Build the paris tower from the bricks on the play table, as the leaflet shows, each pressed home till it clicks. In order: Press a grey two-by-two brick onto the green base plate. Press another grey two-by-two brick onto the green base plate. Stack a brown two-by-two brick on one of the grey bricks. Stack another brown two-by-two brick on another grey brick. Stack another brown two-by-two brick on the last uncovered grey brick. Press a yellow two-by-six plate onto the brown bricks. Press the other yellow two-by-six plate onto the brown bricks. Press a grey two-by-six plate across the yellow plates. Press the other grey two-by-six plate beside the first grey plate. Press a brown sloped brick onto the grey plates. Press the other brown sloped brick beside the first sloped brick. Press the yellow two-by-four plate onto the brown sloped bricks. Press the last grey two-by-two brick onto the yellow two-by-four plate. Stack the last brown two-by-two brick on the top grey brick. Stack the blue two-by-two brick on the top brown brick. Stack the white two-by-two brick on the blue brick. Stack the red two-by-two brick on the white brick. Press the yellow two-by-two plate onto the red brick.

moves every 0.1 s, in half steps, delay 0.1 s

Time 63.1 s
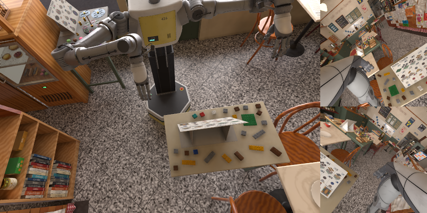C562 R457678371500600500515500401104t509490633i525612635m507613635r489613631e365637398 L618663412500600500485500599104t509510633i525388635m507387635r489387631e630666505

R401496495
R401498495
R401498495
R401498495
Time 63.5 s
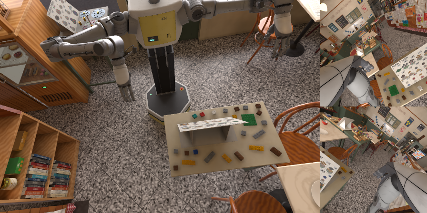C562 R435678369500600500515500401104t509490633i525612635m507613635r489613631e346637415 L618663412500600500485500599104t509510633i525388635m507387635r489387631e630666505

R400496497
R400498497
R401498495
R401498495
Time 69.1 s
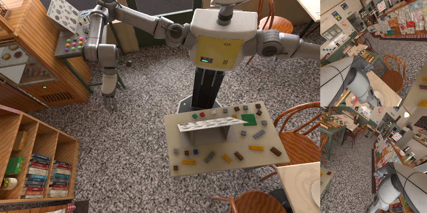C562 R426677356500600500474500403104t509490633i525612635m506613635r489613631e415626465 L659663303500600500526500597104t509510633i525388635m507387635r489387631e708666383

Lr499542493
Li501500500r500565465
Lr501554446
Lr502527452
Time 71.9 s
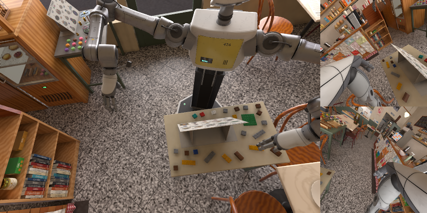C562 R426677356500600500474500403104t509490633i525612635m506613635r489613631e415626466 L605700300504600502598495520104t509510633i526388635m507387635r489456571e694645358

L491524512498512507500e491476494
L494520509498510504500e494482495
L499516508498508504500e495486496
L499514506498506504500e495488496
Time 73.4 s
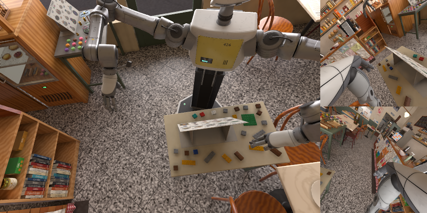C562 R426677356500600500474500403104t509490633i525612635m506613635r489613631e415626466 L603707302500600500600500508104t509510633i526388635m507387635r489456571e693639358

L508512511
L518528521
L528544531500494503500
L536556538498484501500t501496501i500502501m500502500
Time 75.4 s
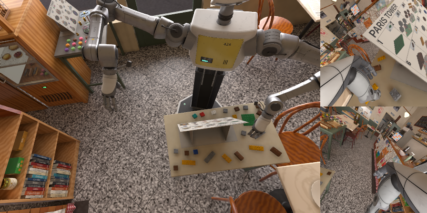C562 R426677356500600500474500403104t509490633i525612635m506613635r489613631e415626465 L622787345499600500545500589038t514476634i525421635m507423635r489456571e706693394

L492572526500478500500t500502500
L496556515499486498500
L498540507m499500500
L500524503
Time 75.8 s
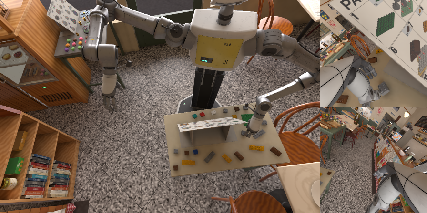C562 R426677356500600500474500403104t509490633i525612635m506613635r489613631e415626465 L621799348499600500534500594040t514478634i525421635m507421635r489456571e701707402

L501514502500500500500
hold
hold
hold
L500508503
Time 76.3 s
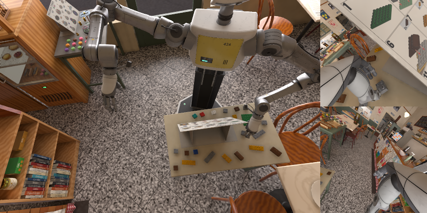C562 R426677356500600500474500403104t509490633i525612635m506613635r489613631e415626465 L621801348500600500534500594040t514478634i525421635m506421635r489456571e701708402

L500518503500498500500e494512495
L500524503e490516497
L500526500
L501526502
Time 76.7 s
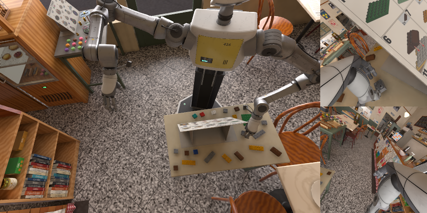C562 R426677356500600500474500403104t509490633i525612635m506613635r489613631e415626465 L621805348500600500533500594040t514478634i525421635m506421635r489456571e699711403

L502522503t500499500i500502500m500502500
L501516502t501496500i500505500m500505500
L501512502i500505500
L500506500t501496500i500505500m500505500
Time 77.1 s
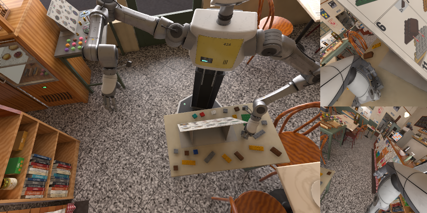C562 R426677356500600500474500403104t509490633i525612635m506613635r489613631e415626465 L621810348500600500533500594035t514476634i525424635m506425635r489456571e698714404

Lt500497500i500505500m500505500
L501500502t500497500i500505500m500505500
Lt500501500i500501500m501500500
Lt501488497i499505498m500505497r500500499
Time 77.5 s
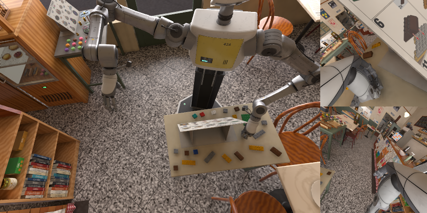C562 R426677356500600500474500403104t509490633i525612635m506613635r489613631e415626465 L621811348500600500533500594029t515474634i526429636m506429636r489456571e697714404

Lt502475492i498511496m500510495r500500497
L501496502t504466488i498516494m499515493
L501482502t503468489i498515495m499514494r500500497
L503468500500498500500t503468489i498516495m499515494r500500497
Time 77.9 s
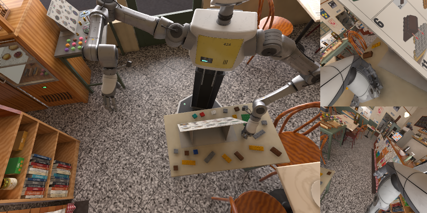C562 R426677356500600500474500403104t509490633i525612635m506613635r489613631e415626465 L621810349500600500533500594026t515471633i525430635m507429634r489456569e698713404

L508452507500494500500t503469489r500500497
L519442516500490500500t503469489r500500497e522460503
L540450533500480500500t503469488r500499497e528454524
L560466550500472500500t503469489r500499497
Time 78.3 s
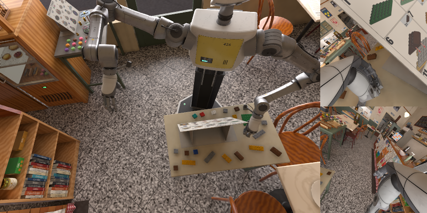C562 R426677356500600500474500403104t509490633i525612635m506613635r489613631e415626465 L624800350500600500528500596026t515471634i525429635m507429634r489456565e703705406

L570480560500470500500t503469489r500499497
L574490562500470500500t503469489
L566502555500472500500t503469489r500499498e512470556
L555512544499476498500t503469489e507482542
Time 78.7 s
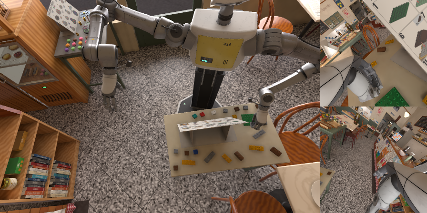C562 R426677356500600500474500403104t509490633i525612635m506613635r489613631e415626465 L639796363499600500506500600026t515471634i525429635m507429635r489455562e708696419

L536522528500486497500t503469489r500499499
L520528517502494499500t503469489
L507524510500498500500t502469489
L504516505t502469489
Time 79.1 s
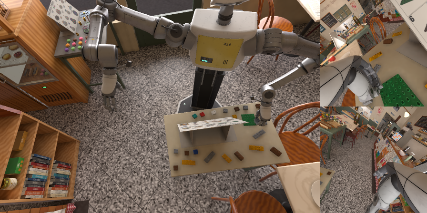C562 R426677356500600500474500403104t509490633i525612635m506613635r489613631e414626465 L645801368500600500497500600026t515471634i525429635m507429635r489454560e707697424

L501508502t502469489
Lt502469489
Lt502469489
Lt502469489
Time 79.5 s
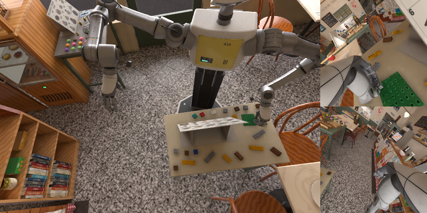C562 R426677356500600500474500403104t509490633i525612635m506613635r489613631e414626465 L645802368500600500497500600026t515471634i525429635m507429635r489454560e707698424

Lt502469489
L500508503t502469489
L498518501500504500500t502469489
L498522501t502469489
L500520500t502469489
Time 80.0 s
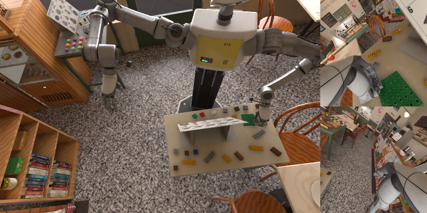C562 R426677356500600500474500403104t509490633i525612635m506613635r489613631e414626465 L645805368500600500498500600026t515471634i525429635m507429635r489454560e705701425

L500514500t502469489
L501508502t502469489
L501504502t502469489
L501502502t502469489
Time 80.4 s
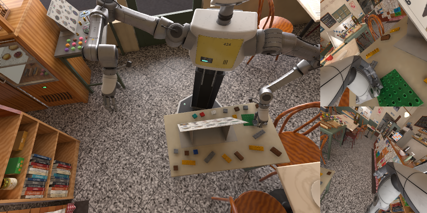C562 R426677356500600500474500403104t509490633i525612635m506613635r489613631e414626465 L645808367500600500498500600026t515471634i525429635m507429635r489454560e705702425

L502502499t502469489
Lt502469489
L503500500t502469489
L504498505t502469489
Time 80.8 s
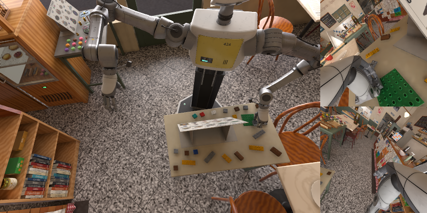C562 R426677356500600500474500403104t509490633i525612635m506613635r489613631e414626465 L645808367500600500498500600026t515471634i525429635m507429635r489454560e704703425

L503498508t502469489
L498500507t501469489
L497500502t501469489m499515495
L496498498t501469489
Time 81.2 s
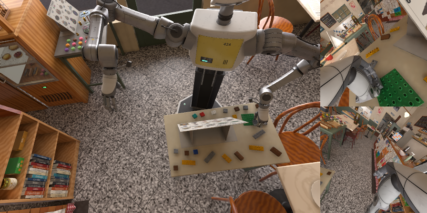C562 R426677356500600500474500403104t509490633i525612635m506613635r489613631e415626465 L645808368500600500498500600026t515471634i525429635m507429635r489454560e704703425

L499498498t501469489
L503500500t501469489m500515494
L504506502t501469489e501500494
L502510503t501469489
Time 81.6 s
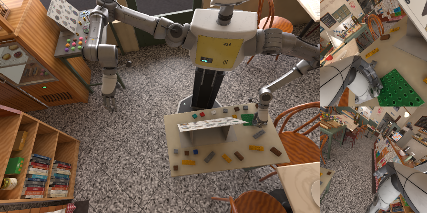C562 R426677355500600500474500403104t509490633i525612635m506613635r489613631e414626465 L645808367500600500498500600026t515471634i525429635m506429635r489454560e704703425

L501512502t501469489
L501514502t501469489
Lt501469489
Lt501468488
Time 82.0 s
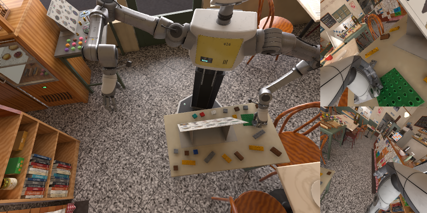C562 R426677356500600500474500403104t509490633i525612635m506613635r489613631e414626465 L645809367500600500498500600026t515471633i525430635m507430635r489454560e704704425

Lt501469488
Lt501468488
Lt500476493i499512497m499511496
L502502503t500492498i500504499m500504499
L502498503t500501500i500499500m500499500
L501498502
Li500499500m500499500
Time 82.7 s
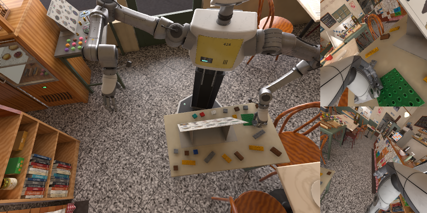C562 R426677355500600500474500403104t509490633i525612635m506613635r489613631e414626465 L645809368500600500498500600030t515474634i525428635m507428635r489454560e704703425

L501498502t500500499i500499500
Lt500502500i500497500m500497500
Lt499504500i500496500m500496500
hold
Lt500501500r500501504
L501496502t500501500i500498500m500497500r500501506
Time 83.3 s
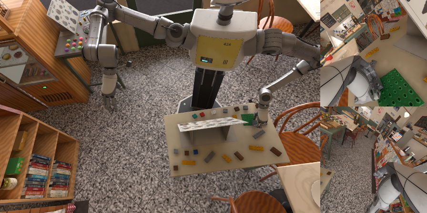C562 R426677356500600500474500403104t509490633i525612635m506613635r489613631e414626465 L645809368500600500498500600037t514477634i525424635m507424635r489454560e704703425

L501484502i500498500r500501507
L501468502t500500501r500501506
L507452502r500501505
L518444501r500501503e523444488
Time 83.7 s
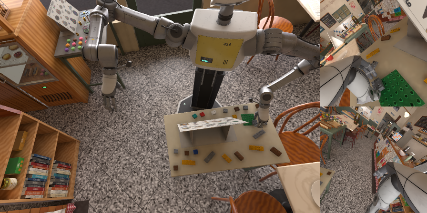C562 R426677356500600500474500403104t509490633i525612635m506613635r489613631e415626465 L645804368500600500498500600040t514478634i525422635m507421635r489456569e707698424

L544450502500502500500e526426485
L567464502500504500500e526420491
L571486501r500500501e519436498
L563506500e509464498
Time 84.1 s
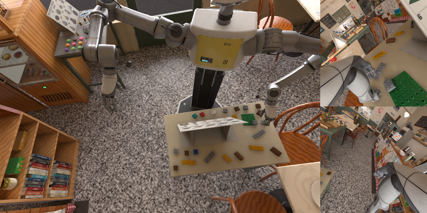C562 R426678356500600500474500403104t509490633i525612635m506613635r489613631e414626465 L656795368500600500500500600040t514477634i525422635m507421635r489456571e712683422

L541520502
L521528502
L507524502
L501514502
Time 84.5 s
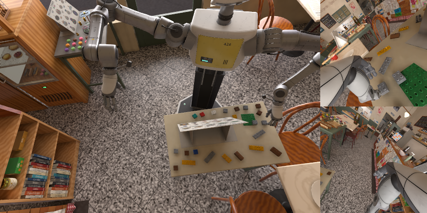C562 R426677356500600500474500403104t509490633i525612635m506613635r489613631e414626465 L663800367500600500500500600040t514477634i525422635m507421635r489456572e711684424

hold
L501500502500502500500
hold
L500500503
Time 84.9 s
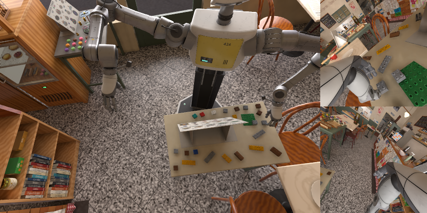C562 R426677356500600500474500403104t509490633i525612635m506613635r489613631e414626465 L663801367500600500501500600040t514477634i525422635m507421635r489456572e711685424

L500502503
L500510503498502501500
L498520501498506501500
L498526501
